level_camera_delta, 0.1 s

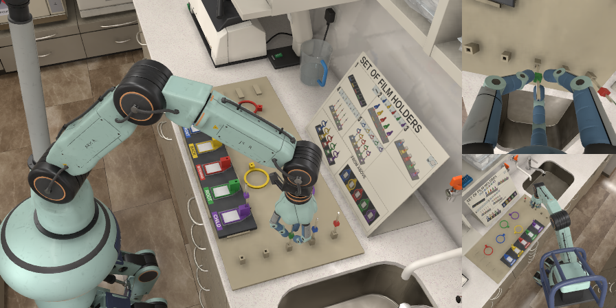R 137 1002 660, 0 100 1, 100 0 3, 17, tips 0 -16 147, 14 8 147, -15 9 147. Base. Camera 1086, -1 74 68, 100 1 0

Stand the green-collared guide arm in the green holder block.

R500507500500500500483t500505500i495497500m505497500 B500500500
